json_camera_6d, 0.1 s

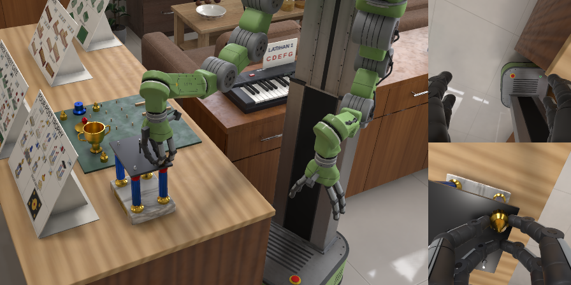R -168 50 1620, -3 81 59, 73 42 -54, 20, tips 18 -18 146, 18 18 146, -18 6 142, -18 -6 142. L 303 175 1589, -4 81 58, -78 -39 49, 126, tips 18 74 147, 18 -74 147, -18 -74 147, -18 74 147. Base. Camera 1956, 4 -82 -58
{"right": {"position": [-0.168, 0.050, 1.620], "rotation": [0.682, -0.411, 0.605, 0.731, 0.418, -0.540], "gripper": 0.020, "thumb": [0.018, -0.018, 0.146], "index": [0.018, 0.018, 0.146], "middle": [-0.018, 0.006, 0.142], "ring": [-0.018, -0.006, 0.142]}, "left": {"position": [0.303, 0.175, 1.589], "rotation": [-0.626, 0.431, -0.650, -0.779, -0.388, 0.493], "gripper": 0.126, "thumb": [0.018, 0.074, 0.147], "index": [0.018, -0.074, 0.147], "middle": [-0.018, -0.074, 0.147], "ring": [-0.018, 0.074, 0.147]}, "base": [0.000, 0.000, 0.000]}

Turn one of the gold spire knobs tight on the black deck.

{"right": {"position": [-0.174, 0.045, 1.626], "rotation": [0.951, -0.159, 0.266, 0.309, 0.560, -0.769], "gripper": 0.005, "thumb": [0.018, -0.004, 0.141], "index": [0.018, -0.004, 0.137], "middle": [-0.018, -0.002, 0.139], "ring": [-0.018, 0.001, 0.138]}, "left": {"position": [0.303, 0.175, 1.589], "rotation": [-0.626, 0.431, -0.650, -0.779, -0.389, 0.492], "gripper": 0.126, "thumb": [0.018, 0.074, 0.147], "index": [0.018, -0.074, 0.147], "middle": [-0.018, -0.074, 0.147], "ring": [-0.018, 0.074, 0.147]}, "base": [0.000, 0.000, 0.000]}
